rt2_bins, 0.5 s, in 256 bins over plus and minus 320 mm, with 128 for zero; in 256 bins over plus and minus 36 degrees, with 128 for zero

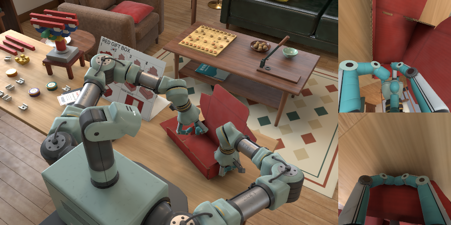R 541 -94 754, 15 -1 -99, -61 78 -10, 10, tips 0 -7 134, 5 3 134, -23 13 132. L 544 60 875, 24 -29 -93, 91 40 11, 9, tips 0 0 146, 16 -10 109, -16 -10 108. Base. Camera -249 -412 1806, 59 46 -67, 62 -79 0

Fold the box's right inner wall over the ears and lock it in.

0 128 128 128 128 128 128 255 128 128 128 128 128 128 128 128 128 136 145 127 126 151 190 238 128 128 128 128 128 128 128 128 128 128 128 128
